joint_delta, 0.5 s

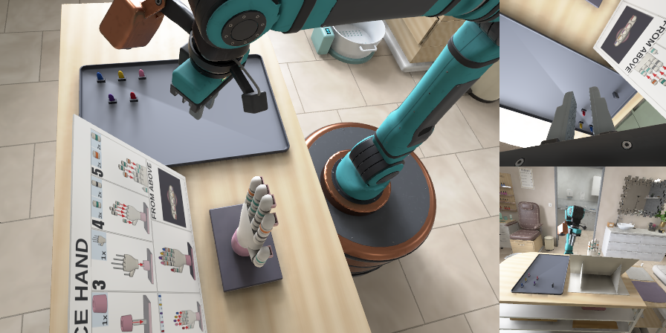R joints -8 -1 86 -9 90 58, 656 44 249, 10 -14 -98, 78 63 -1, 18. Camera 723 382 692, -23 -42 -88, -96 26 12

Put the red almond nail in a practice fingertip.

R616525540553376155500
